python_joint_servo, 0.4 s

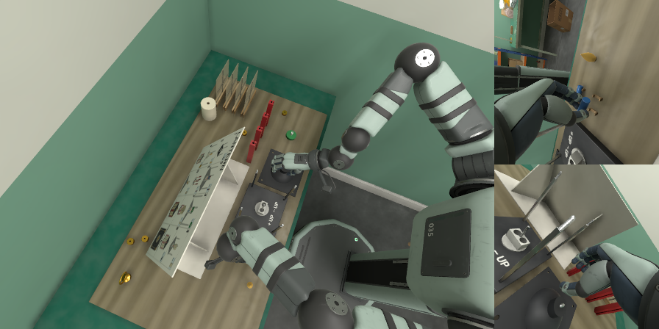R joints 112 35 48 124 34 47 -30, 503 -119 119, 23 5 -97, 95 20 24, 40, tips 13 13 104, 18 65 105, 3 66 105, -10 66 102. L joints 98 8 47 55 74 -54 108, 507 151 62, 16 -34 -93, 93 -25 25, 8, tips 12 -28 104, 20 -48 106, 5 -51 105, -9 -36 47. Torso joints 727. Base. Camera 562 221 880, 7 -38 -92, -92 -37 8
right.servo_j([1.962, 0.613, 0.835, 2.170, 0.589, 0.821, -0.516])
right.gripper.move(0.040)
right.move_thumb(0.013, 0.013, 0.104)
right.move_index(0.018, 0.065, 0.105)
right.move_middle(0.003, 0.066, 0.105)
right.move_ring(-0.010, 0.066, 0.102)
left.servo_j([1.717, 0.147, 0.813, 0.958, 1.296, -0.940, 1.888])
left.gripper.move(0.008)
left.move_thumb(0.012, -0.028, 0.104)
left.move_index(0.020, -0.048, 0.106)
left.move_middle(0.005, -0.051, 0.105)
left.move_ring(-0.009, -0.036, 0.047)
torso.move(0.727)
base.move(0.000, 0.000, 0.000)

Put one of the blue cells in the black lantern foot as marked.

right.servo_j([1.962, 0.612, 0.836, 2.169, 0.592, 0.819, -0.514])
right.move_thumb(0.013, 0.013, 0.105)
right.move_index(0.018, 0.066, 0.105)
right.move_ring(-0.010, 0.067, 0.102)
left.servo_j([1.889, 0.361, 0.891, 1.537, 1.065, -0.422, 1.981])
left.gripper.move(0.000)
left.move_thumb(0.015, -0.045, 0.098)
left.move_index(0.018, -0.038, 0.102)
left.move_middle(0.005, -0.045, 0.102)
